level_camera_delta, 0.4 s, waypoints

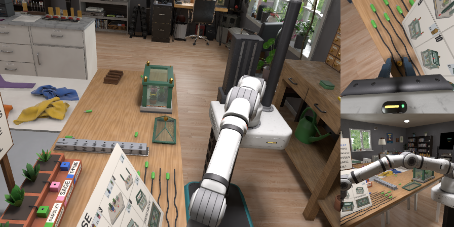R 74 665 313, -21 87 -46, -91 0 41, 32. Base. Camera 733, 4 50 86, 100 -8 0

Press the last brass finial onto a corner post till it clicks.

R499510502499500500500 B500500500
